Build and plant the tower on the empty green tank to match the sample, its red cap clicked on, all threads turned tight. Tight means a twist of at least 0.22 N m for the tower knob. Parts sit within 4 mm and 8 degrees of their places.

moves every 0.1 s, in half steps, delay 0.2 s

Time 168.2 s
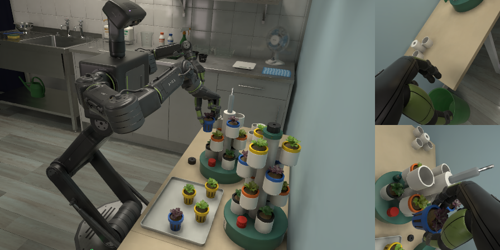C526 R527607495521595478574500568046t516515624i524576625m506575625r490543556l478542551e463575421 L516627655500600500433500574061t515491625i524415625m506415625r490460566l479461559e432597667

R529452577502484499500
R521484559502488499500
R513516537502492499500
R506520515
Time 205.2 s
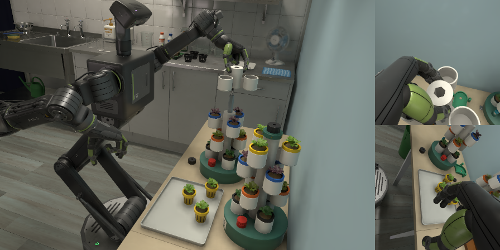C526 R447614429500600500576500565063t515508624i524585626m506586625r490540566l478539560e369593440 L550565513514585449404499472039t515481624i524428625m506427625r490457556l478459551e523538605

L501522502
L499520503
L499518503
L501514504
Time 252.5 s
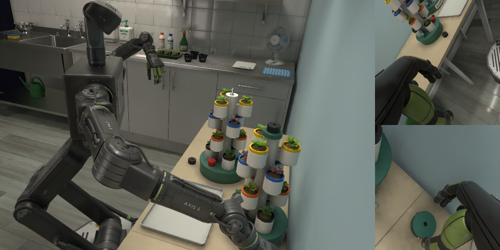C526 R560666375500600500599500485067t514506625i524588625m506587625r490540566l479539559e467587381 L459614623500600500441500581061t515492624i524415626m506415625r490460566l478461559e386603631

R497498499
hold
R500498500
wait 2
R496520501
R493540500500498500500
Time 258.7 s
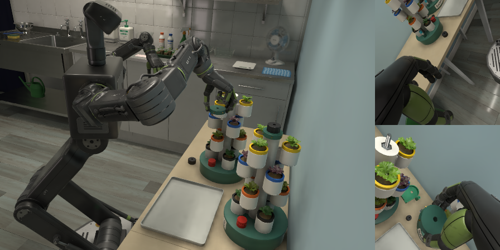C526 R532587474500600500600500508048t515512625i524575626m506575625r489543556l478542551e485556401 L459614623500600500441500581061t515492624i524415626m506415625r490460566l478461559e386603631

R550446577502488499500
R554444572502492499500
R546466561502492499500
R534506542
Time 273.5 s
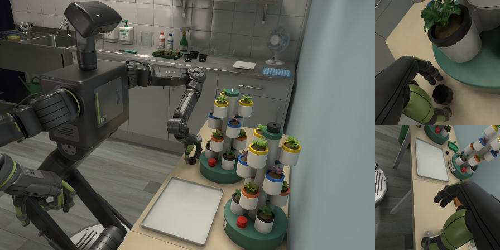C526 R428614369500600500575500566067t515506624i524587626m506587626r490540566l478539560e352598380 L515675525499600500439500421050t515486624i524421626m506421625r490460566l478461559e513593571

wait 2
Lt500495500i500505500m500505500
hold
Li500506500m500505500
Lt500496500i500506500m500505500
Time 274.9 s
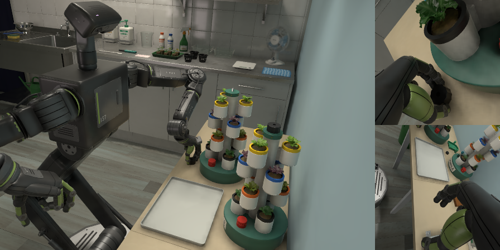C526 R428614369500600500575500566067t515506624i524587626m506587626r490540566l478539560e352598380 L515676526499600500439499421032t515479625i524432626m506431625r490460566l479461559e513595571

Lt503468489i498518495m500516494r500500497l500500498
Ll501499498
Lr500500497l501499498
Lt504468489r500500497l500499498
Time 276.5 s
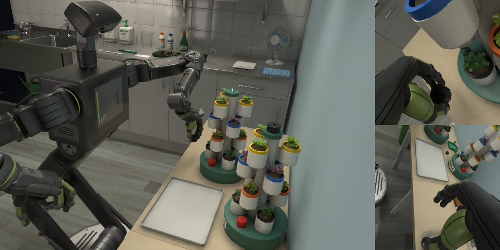C526 R428614370500600500575500566067t515506624i524587626m506587626r490540566l478539560e352598380 L515644527500600500440500420029t515477624i525433626m507432625r490458556l478459551e511573577

L501390509e450410515
L507390507e441414513
L515392504500502500500e446430513
L522394500502508499500e450442508
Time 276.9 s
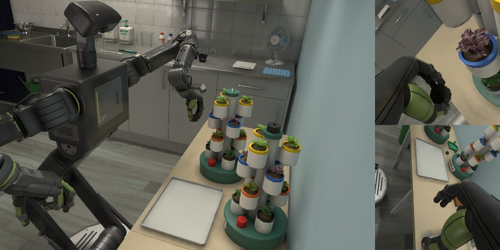C526 R428614369500600500575500566067t515506624i524587626m506587626r490540566l478539560e352598380 L514620529500600500442500419029t515476624i525433626m507432625r490458556l478459551e501551580

L533396495502514499500e459456504
L544400490500520500500e474474501
L554408483500526500500e488482496
L565418478500532500500e497486488
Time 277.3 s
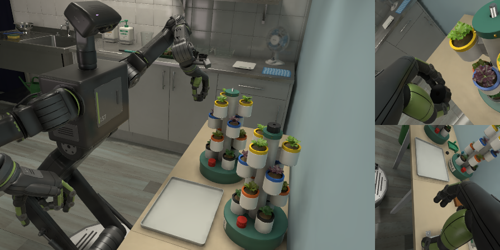C526 R428614370500600500575500566067t515506624i524587626m506587626r490540566l478539560e352598380 L519597528500600500437500422029t515476624i525433626m507432625r490458556l478459551e490538582

L574428474500534500500
L577434471500536500500
L582444471500538500500
L586460470501538497500
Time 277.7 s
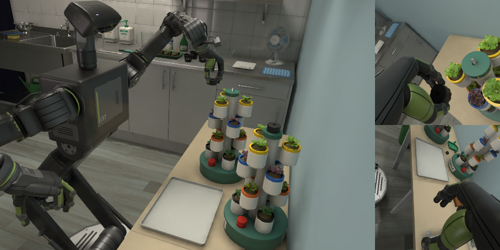C526 R428614370500600500575500566067t515506624i524587626m506587626r490540566l478539560e352598380 L532578523499600500421499438029t515476624i525433626m507432625r490458556l478459551e489535580

L577492474501530497500e521508478
L552530484499520498500t505468489i496518494r500499499e518514490
L527542494499512498500
L510526500
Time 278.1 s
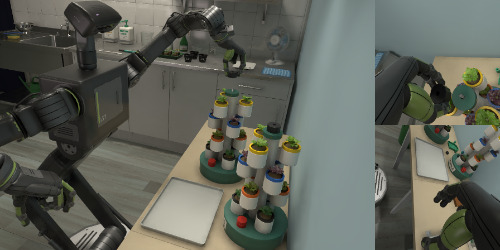C526 R428614369500600500575500566067t515506624i524587626m506587626r490540566l478539560e352598380 L549570517499600500408500461029t515476624i525433626m507432625r490458556l478459551e493536575

hold
hold
hold
hold
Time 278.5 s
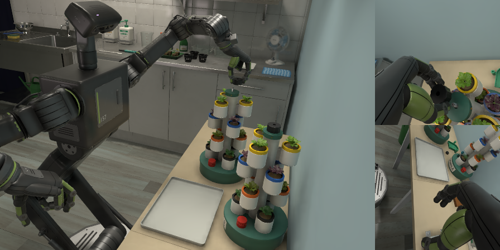C526 R428614370500600500575500566067t515506624i524587626m506587626r490540566l478539560e352598380 L553576516500600500406500465029t517477624i524433626m506432625r490457556l478459551e495538575

L492502496498500501500
L483506490497500502500
L482508488
L486508490497500499500
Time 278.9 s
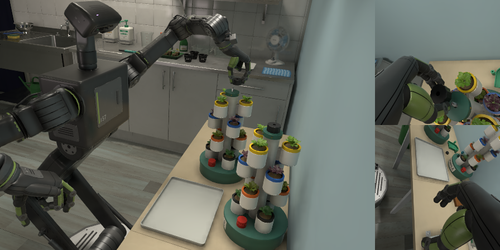C526 R428614369500600500575500566067t515506624i524587626m506587626r490540566l478539560e352598380 L552576515500600500406500465029t517477624i524433626m506432625r490457556l478459551e495538575

L492508496t502467488i498518494
L498508501498500501500
L501510504
L501510504
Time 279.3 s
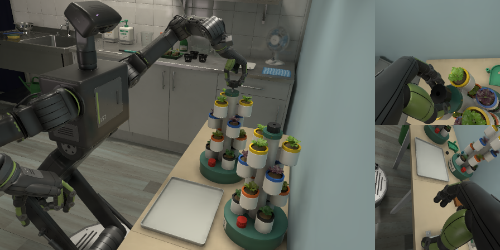C526 R428614369500600500575500566067t515506624i524587626m506587626r490540566l478539560e352598380 L549578512500600498406499465029t517477624i524433626m506432625r490457556l478459551e495538575

L499514503
L501516502
L501510502
hold
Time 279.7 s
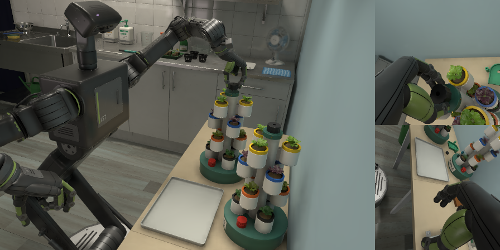C526 R428614369500600500575500566067t515506624i524587626m506587626r490540566l478539560e352598380 L549580513499600498406498465029t516477624i524433626m506432625r490457556l478459551e496539576

hold
L501502502500542500500
L501502502501584502500e490540563
L501502502499600503500
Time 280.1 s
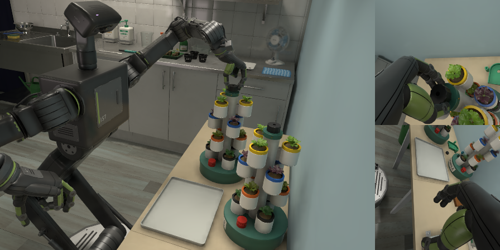C526 R428614369500600500575500566067t515506624i524587626m506587626r490540566l478539560e352598380 L549582512499600498405499469029t516477624i524433626m506432625r490457556l478459551e496540576

L501502502498602501500
L501502502498602501500e497550541
L500502500500602500500
L500502500500602500500
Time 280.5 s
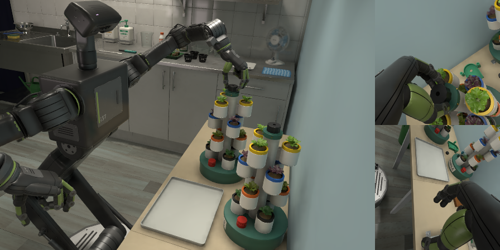C526 R428614370500600500575500566067t515506624i524587626m506587626r490540566l478539560e352598380 L549582512497600499409498541029t516477624i524433626m506432625r490457556l478459551e495550588

L500502500498602501500
L501502502498602501500e532520473
L500502500500602500500
L500502500500602500500
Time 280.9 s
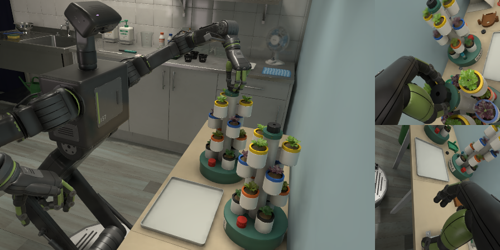C526 R428614370500600500575500566067t515506624i524587626m506587626r490540566l478539560e352598380 L549582512497600501461498592029t516477624i524433626m506432625r490457556l478459551e498558590

L500502500499604503500e546504422
L500502500501604502500
L500502500500596500500t501467488i497517494
L500502500498560501500
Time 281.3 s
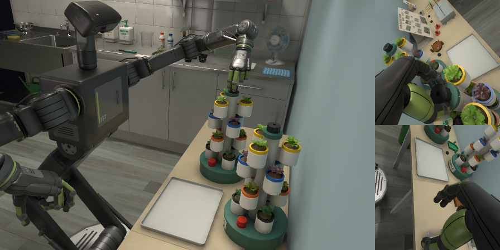C526 R428614370500600500575500566067t515506624i524587626m506587626r490540566l478539560e352598380 L549582513499600502535499594029t517477624i524433626m506433625r490457556l478459551e507560578

hold
L500502500500506500500
hold
L502502499
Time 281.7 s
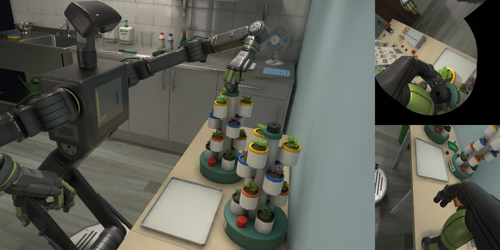C526 R428614370500600500575500566067t515506624i524587626m506587626r490540566l478539560e352598380 L549582513499600502566499575029t517477624i524434625m506433625r490457556l478459551e512560566

Lt500474492i498513496m500510496
Lt500491498i499504499m500504499
Lt500501500i500499500m500499500
Lt500503500i500497500m500497500
Lt500504500i500495500m500495500
Lt499507500i500490500m500490500r500502504l500500503
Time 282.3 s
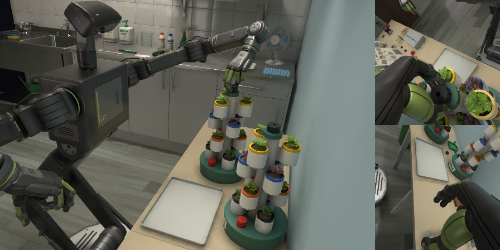C526 R428614370500600500575500566067t515506624i524587626m506587626r490540566l478539560e352598380 L549582512499600502567499575033t517480625i524432625m507432625r490457556l478459551e512560565

Lt498505500i500492500m500493500l500501503
Lt499502500r500502507l501502506
Lt499499500i500499500r500500504
Lt500498500r500500504l500500503
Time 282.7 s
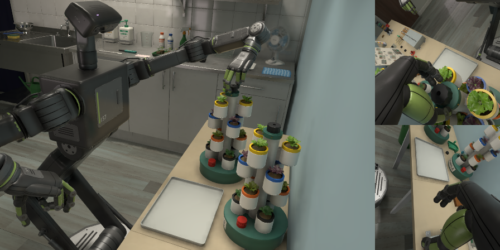C526 R428614369500600500576500566067t515506624i524587626m506587626r490540566l478539560e352598380 L549582512499600502567499574048t516486625i524423625m507423625r490459559l478459554e512560565

L499498503500492500500l500500502
L499498503502458499500r500500502l500500502e483494543
L501498504502422499500
L499498506499404498500r500501501
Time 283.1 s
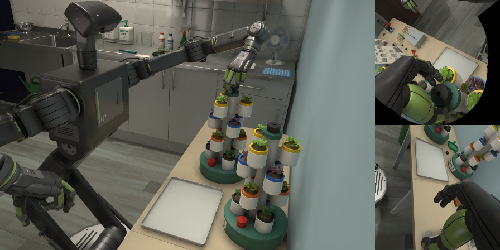C526 R428614369500600500575500566067t515506624i524587626m506587626r490540566l478539560e352598380 L549582512499600502562499579046t515484625i524422626m507423625r490459564l478460558e512560565

L499498506497400499500r500501501e454498582
L499496503497400499500
L501498502499400498500
L501498502499400498500e459480540
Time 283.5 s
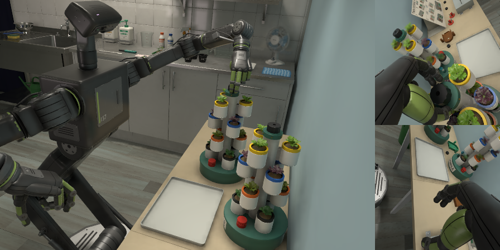C526 R428614370500600500575500566067t515506624i524587626m506587626r490540566l478539560e352598380 L549582513498600502496498600046t515484625i524422626m507423625r490460566l479461559e504559582

L501498502497402499500
L499498503497402499500
L499498503500400500500
L501498502500400500500e494448470
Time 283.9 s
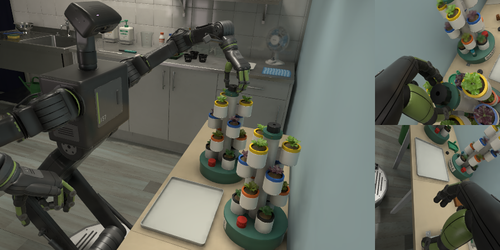C526 R428614370500600500575500566067t515506624i524587626m506587626r490540566l478539560e352598380 L549582513497600500430498571046t515484625i524422626m507423625r490460566l479461559e496556591

L503498501500400500500
L501498502499400498500
L501500502499400498500e509446428
L501500502500400500500
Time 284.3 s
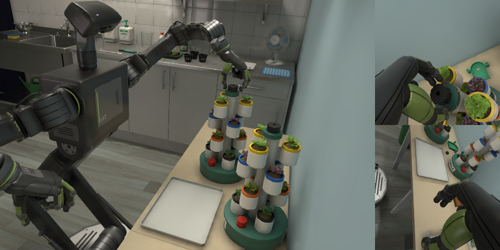C526 R428614370500600500575500566067t515506624i524587626m506587626r490540566l478539560e352598380 L549582513498600498400498504046t515484625i524422626m507423625r490460566l479461559e494546586

L499498503500400500500
L499500503500402500500e514470411
L499500503500408500500
L498500501500442500500
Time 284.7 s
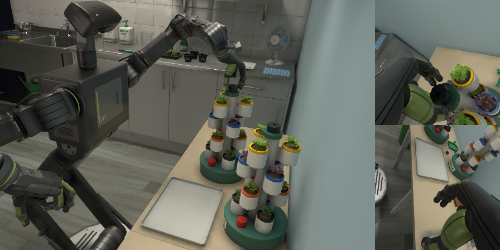C526 R428614369500600500575500566067t515506624i524587626m506587626r490540566l478539560e352598380 L549582513501600498424499435046t515484625i524422626m507423625r490460566l479461559e497536569

hold
hold
hold
hold
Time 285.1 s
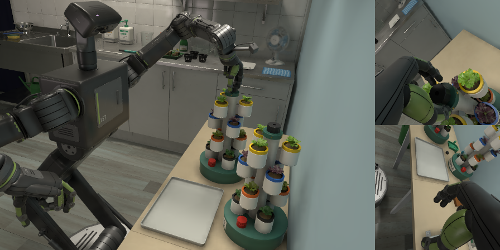C526 R428614369500600500575500566067t515506624i524587626m506587626r490540566l478539560e352598380 L549582513501600498451499413046t515484625i524422626m507423625r490460566l479461559e499534558

hold
hold
hold
hold
